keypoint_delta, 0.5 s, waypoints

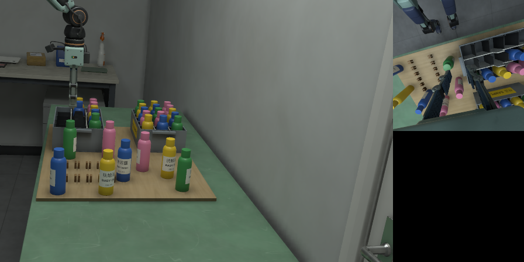R -384 397 1603, 1 100 2, -24 -1 97, 44. Base. Camera 609, 3 28 96, 99 -11 0

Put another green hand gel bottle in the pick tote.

R507526462496500497496501497 B500500500
